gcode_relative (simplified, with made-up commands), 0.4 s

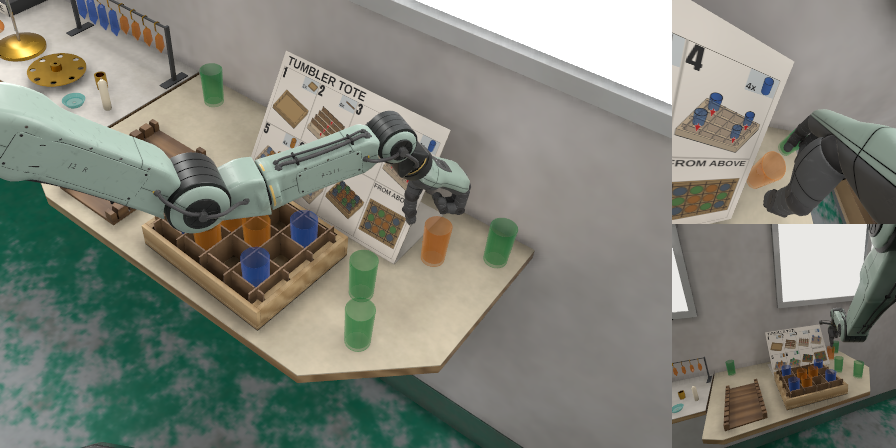R 769 -327 144, -1 1 -100, 86 -50 -1, 47, tips 19 11 148, 19 101 150, 8 52 90, -14 49 79. Base. Camera -168 -810 1160, 55 43 -72, 64 -77 3

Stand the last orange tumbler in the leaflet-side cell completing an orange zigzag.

G91 G1 X13.2 Y-8.9 Z-18.2 A0.0 B-0.4 C-3.2 S46.7
